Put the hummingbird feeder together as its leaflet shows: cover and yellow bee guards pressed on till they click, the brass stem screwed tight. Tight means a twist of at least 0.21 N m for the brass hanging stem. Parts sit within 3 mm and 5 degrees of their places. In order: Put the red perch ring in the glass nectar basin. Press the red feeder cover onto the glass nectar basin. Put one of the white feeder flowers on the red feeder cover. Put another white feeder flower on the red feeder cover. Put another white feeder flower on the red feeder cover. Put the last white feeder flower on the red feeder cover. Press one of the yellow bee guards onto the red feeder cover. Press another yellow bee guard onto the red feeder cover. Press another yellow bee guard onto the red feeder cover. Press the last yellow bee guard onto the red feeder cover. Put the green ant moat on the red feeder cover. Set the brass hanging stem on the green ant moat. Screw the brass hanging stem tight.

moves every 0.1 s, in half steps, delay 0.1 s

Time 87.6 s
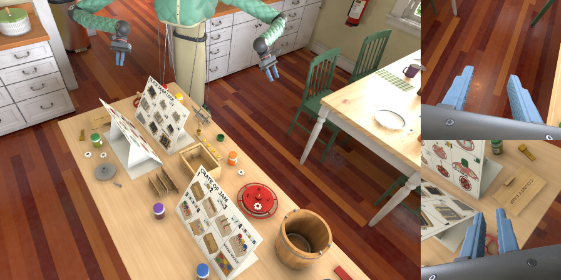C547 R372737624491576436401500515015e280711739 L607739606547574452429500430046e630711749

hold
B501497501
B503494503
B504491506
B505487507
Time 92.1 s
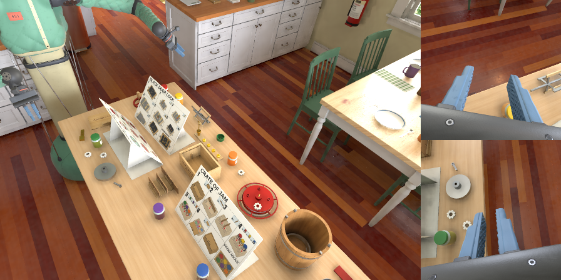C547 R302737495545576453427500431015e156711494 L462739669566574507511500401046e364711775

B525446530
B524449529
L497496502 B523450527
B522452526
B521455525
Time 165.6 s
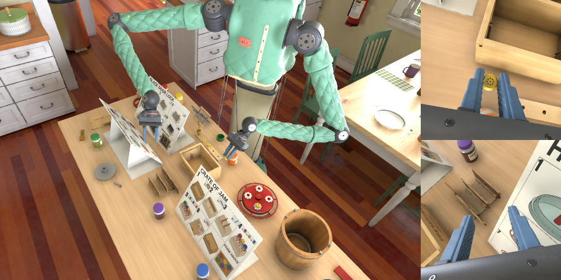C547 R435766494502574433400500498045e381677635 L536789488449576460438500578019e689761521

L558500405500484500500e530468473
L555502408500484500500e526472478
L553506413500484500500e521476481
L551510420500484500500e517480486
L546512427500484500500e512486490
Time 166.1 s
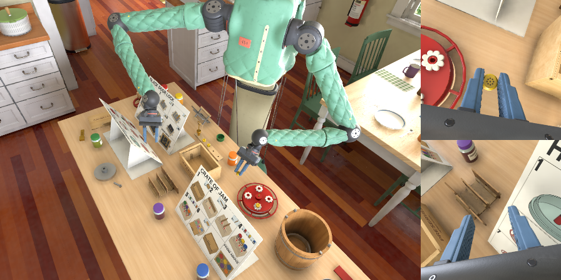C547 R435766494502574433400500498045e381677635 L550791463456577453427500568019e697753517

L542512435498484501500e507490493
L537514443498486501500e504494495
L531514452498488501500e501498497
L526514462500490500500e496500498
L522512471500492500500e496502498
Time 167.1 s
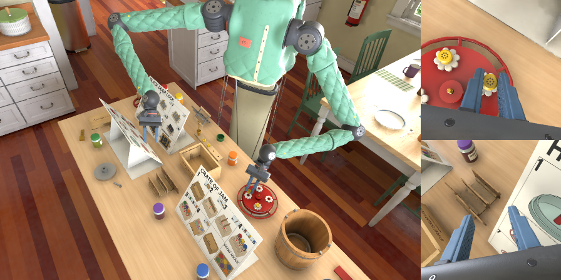C547 R435766494502574433400500498045e381677635 L561797444463576446417500556019e700751516

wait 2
L502502499
L502508499501500497500
L500510500
L501508502
L503508501
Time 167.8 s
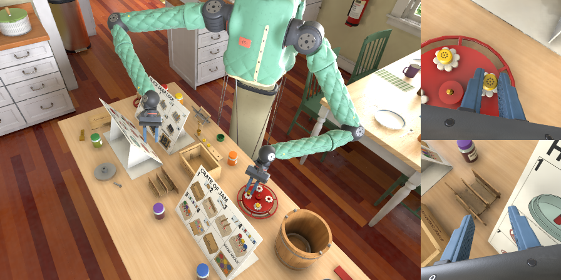C547 R435766494502574433400500498045e381677635 L561799444464577447417501556019e699751516

L503508501
L503508501
L503508501
L503510501
L503510501
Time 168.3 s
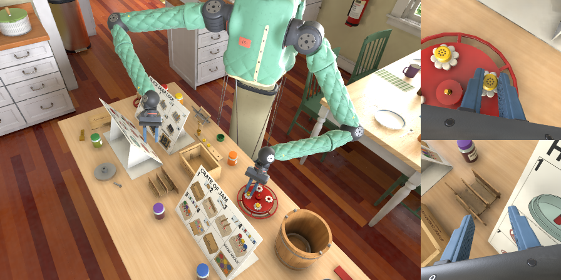C547 R435766494502574433400500498045e381677635 L561802444464577447417501556019e699752517

L501508502
L501508502
hold
L503498501
hold
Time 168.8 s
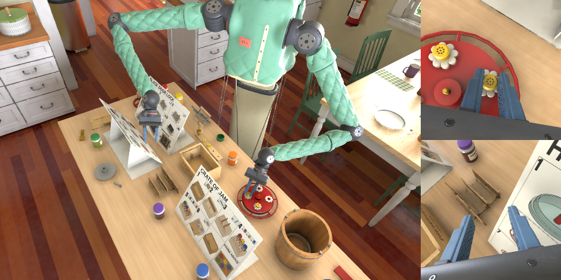C547 R435766495502574433400500498045e381677635 L561803444464576446417501556019e699752517

hold
hold
hold
hold
L503504501
L503508501
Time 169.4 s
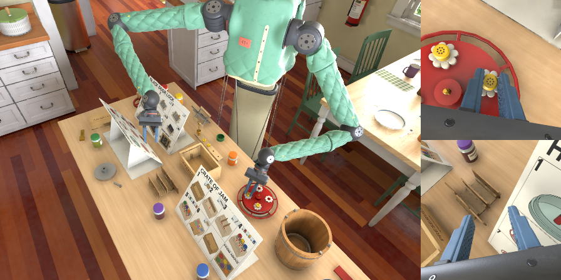C547 R435766495502574433400500498045e381677635 L561803444464576447417501556019e699752517

L503512501
L503516501
L503516501
L503516501
hold
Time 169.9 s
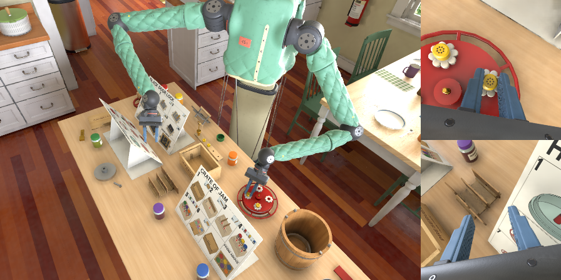C547 R435766495502574433400500498045e381677635 L561803444463576446417501556019e699752517

hold
L503510501
L503504501
L503498501
L503494501
hold
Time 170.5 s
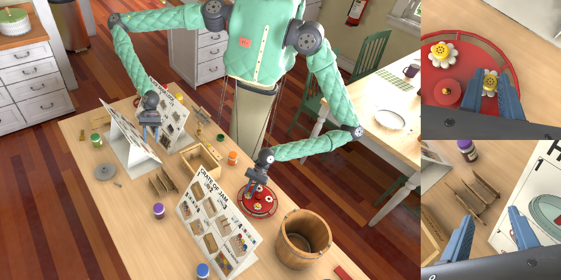C547 R435766494502574433400500498045e381677635 L561803444464577447417500557019e699752517

hold
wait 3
L501496502
L501498502500498500511
hold
hold
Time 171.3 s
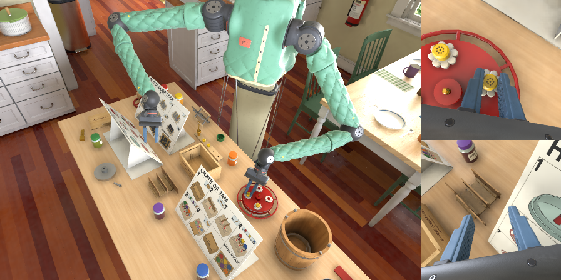C547 R435766494502574433400500498045e381677635 L561803444464577447417500556019e699752517

hold
L503498501
L504484500
L502468506
L490462528502504499500
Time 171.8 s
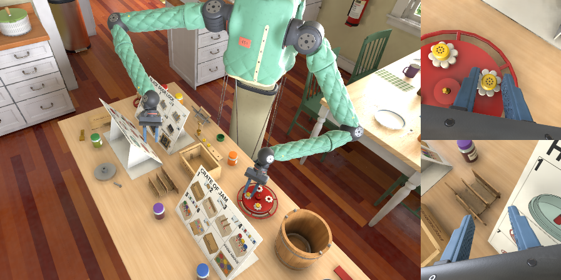C547 R435766494502574433400500498045e381677635 L561801444464577446417500556030e699751516

L473466553503506498500e483512499
L459472574503508498500e472524508
L450480589502512499500e470530512
L449488595500514500500
L449492595500516500503
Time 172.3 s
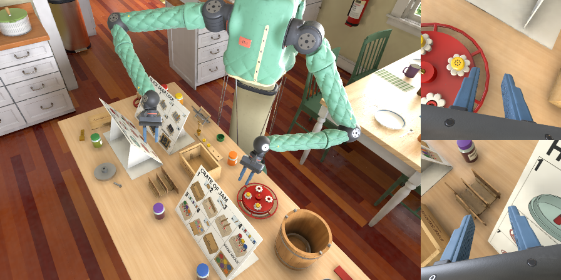C547 R435766495502574433400500498045e381677635 L551794462462578451422501562030e694756519

L449492595499518503500
L446494594499520503500e469528518
L448498593498522504500e468528521
L446500594498522504500e468526516
L448502593498524504500e467524512
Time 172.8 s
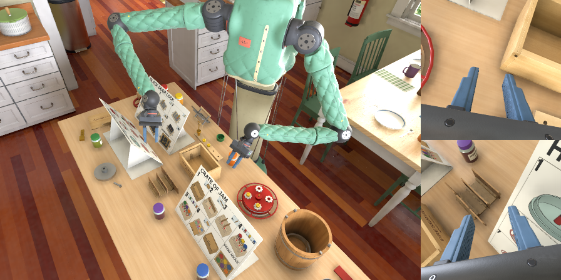C547 R435766494502574433400500498045e381677635 L537793487452576457434500575033e687763524

L446504594498526504503e467524512
L449506595498526504500
L450506592498526504504
L452510588498528504500
L457512580499526503500e468514499
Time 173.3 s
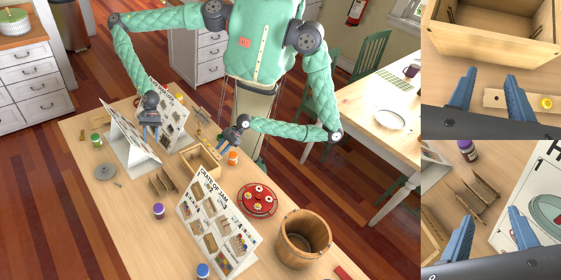C547 R435766495502574433400500498045e381677635 L522795512441574468453501589037e679768527

L461514573501524502500e467514497
L467516564503524501500e469512492
L472516556502522499500e469508485
L477514548501518497500e467498464
L482514538501514497500e468490447
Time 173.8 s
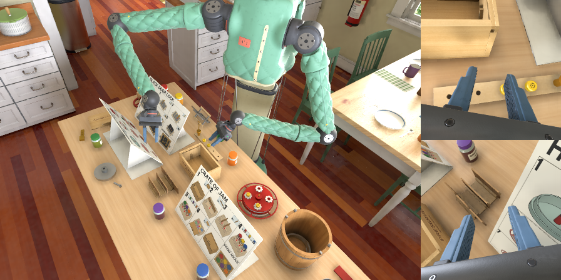C547 R435766495502574433400500498045e381677635 L512799530435574482474501596037e672771524

L486514530502512496500e473494458
L492514522502510496500e479500478
L497510514e486502490
L501504509
L502500503
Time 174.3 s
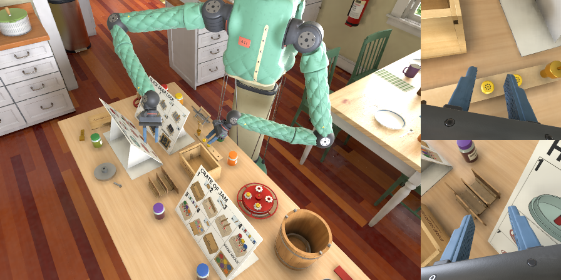C547 R435766494502574433400500498045e381677635 L509803536436576488482500598037e668770519

hold
hold
hold
hold
L503508501
L506520501
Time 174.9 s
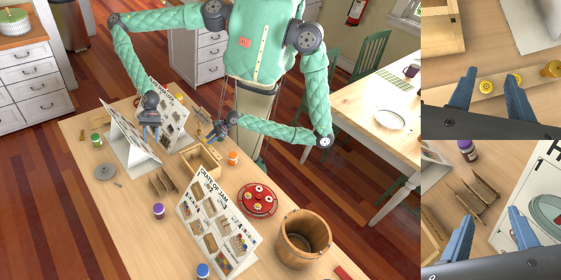C547 R435766494502574433400500498045e381677635 L509804536436576488482500598037e668770519

L506530501
L504530500
L503528501
L503520501
L501510502
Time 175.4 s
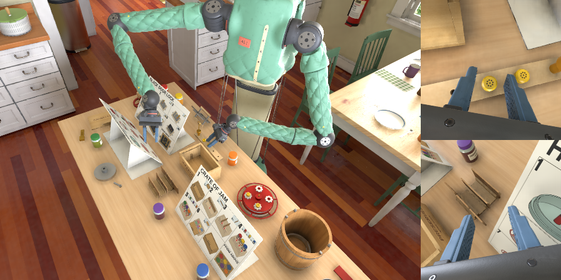C547 R435766494502574433400500498045e381677635 L510812536436576488481500598037e669770520

hold
hold
L504496502500502500463
hold
L503498501
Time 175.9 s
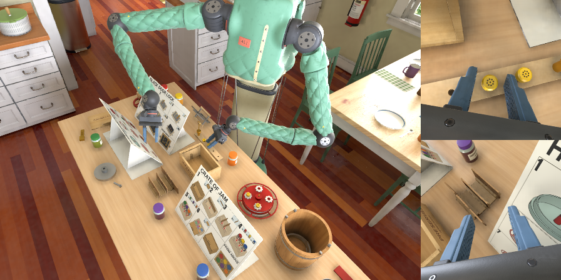C547 R435766495502574433400500498045e381677635 L510813536436576488482500598029e669770520

hold
hold
hold
L503480501e496502500
L505460497500498500500
L512446474501488502500
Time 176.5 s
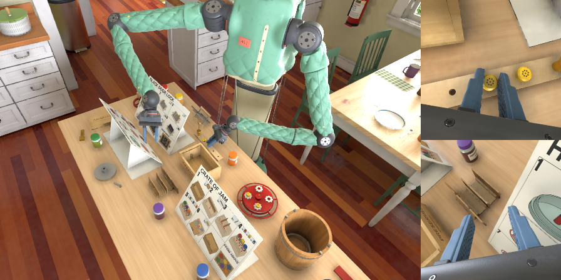C547 R435766494502574433400500498045e381677635 L510810536436576488482500598019e669770520

L525440446499478503500
L539442425499470503500
L548450412498464501500e530490507
L557454404498462501500e533490510
L561462403498462501500e533488507
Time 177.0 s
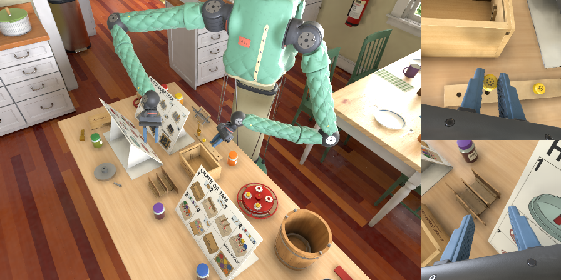C547 R435766494502574433400500498045e381677635 L518796518440575473459499591019e678767521

L565470406498462501500e533486503
L568474406500462500500e533484503
L572480406499462498500e534482502
L574484407499464498500e532480498
L577490410500466500500e534478497
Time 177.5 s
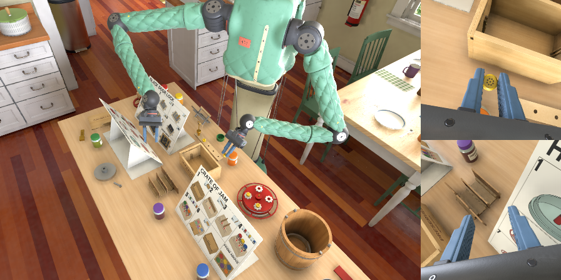C547 R435766494502574433400500498045e381677635 L536789493452575455431500572019e688761522

L578494411500466500500e534478497
L579496416499468498500e532478498
L581500415499470498500e531476497
L583506418500472500500e533474496
L584508420500472500500e533476496
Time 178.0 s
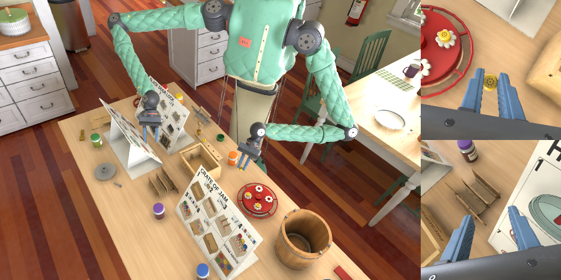C547 R435766494502574433400500498045e381677635 L556789469468576443413499549019e699754522

L580510425500474500500e528476496
L574512431502478499500e524478496
L569514441502482499500
L564514447499484498500
L555514455498486501500
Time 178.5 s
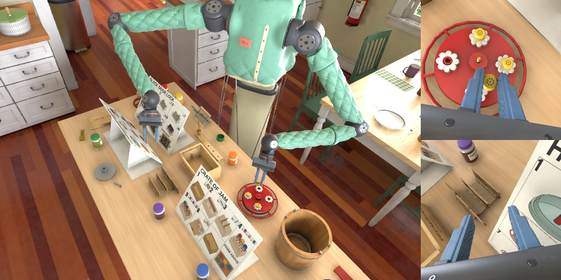C547 R435766494502574433400500498045e381677635 L576793450480576439405499530019e708747521

L549514461500488500500
L540512470500492500500
L533512477500494500500
L524512485500496500500
L515510490
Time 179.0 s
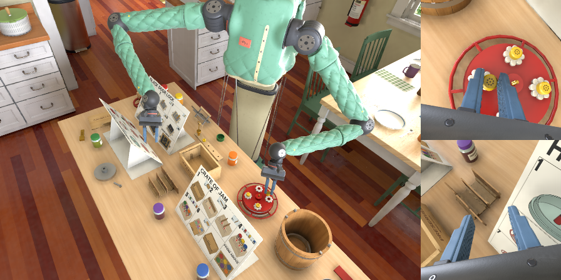C547 R435766494502574433400500498045e381677635 L587797441486576437402499521019e712743521

L508504495499498498500
L504500500
hold
hold
L503498501
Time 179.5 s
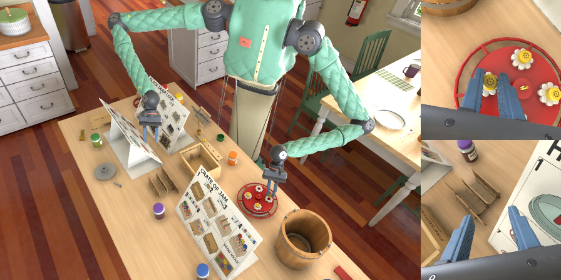C547 R435766494502574433400500498045e381677635 L588798440487576437402500520019e712744521

L502502499
L501506497
L499508498499500503500
L500508500
L501510502e492512505
L503510501
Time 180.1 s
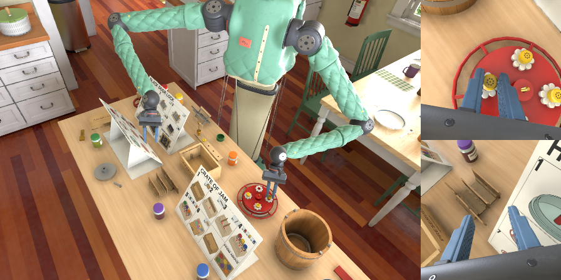C547 R435766494502574433400500498045e381677635 L587800439486576436402499520019e711745522

L503508501
L503508501
L503510501
L501508502
L503498501
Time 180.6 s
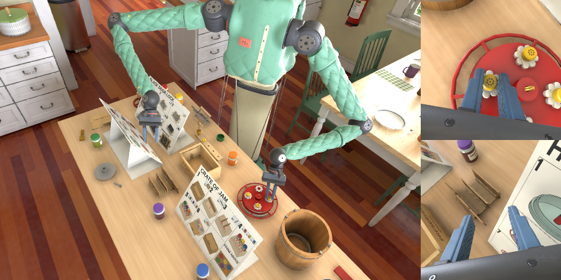C547 R435766495502574433400500498045e381677635 L588803439486576436402499520019e710746523

hold
hold
L501498502
hold
hold
L501504502
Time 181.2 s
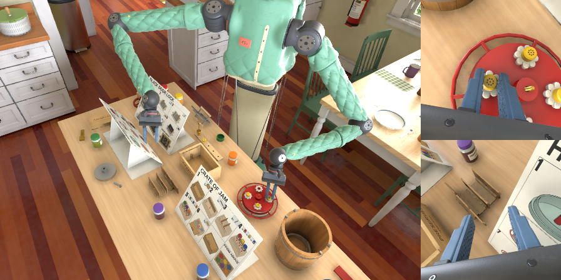C547 R435766494502574433400500498045e381677635 L587803439486576436402499520019e711746523

L501508502
L503512501
L503516501
hold
L501516502
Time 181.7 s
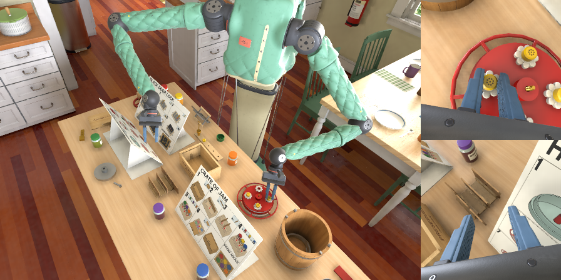C547 R435766495502574433400500498045e381677635 L588803439486575435402499520019e710746523

hold
hold
L503510501
L503502501
L501498502
L501494502
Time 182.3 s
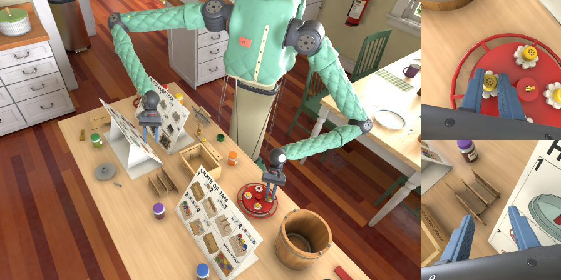C547 R435766494502574433400500498045e381677635 L587803439486576436402500520019e710746523

hold
L501492502
hold
hold
hold
L503498501
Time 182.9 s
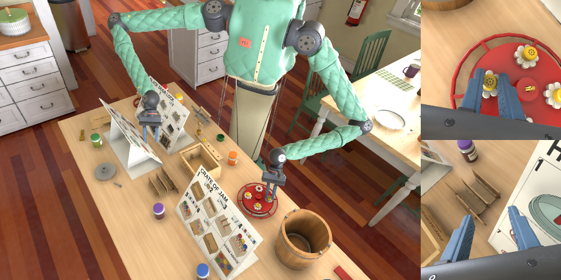C547 R435765494502574433400500498045e381677635 L587803439487576437402500520019e710746522

L503500501500500500511
hold
hold
hold
L502496503
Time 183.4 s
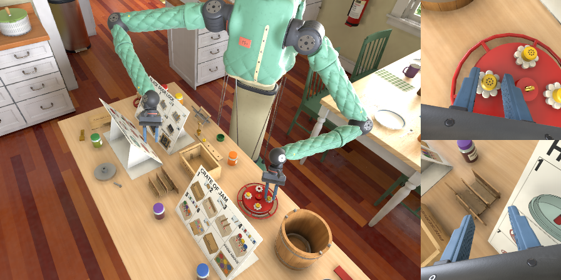C547 R435766495502574433400500498045e381677635 L587803439487576437402500520030e710745522

L502482503
L499466506
L476462522500504500500
L450468544501510502500e473522496
L430478562500514500500e463534502
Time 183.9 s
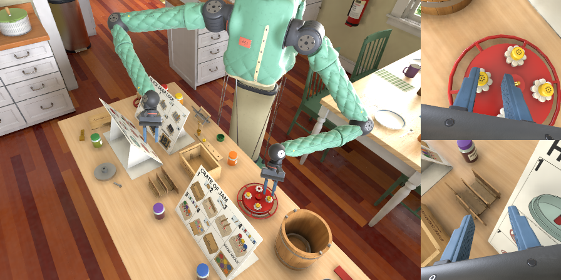C547 R435766494502574433400500498045e381677635 L582796444484576437403500524030e709746521

L422484571500518500500e456538502
L420488575498520501500
L418492579497524502503
L422494579497526502500
L424496582497528502500
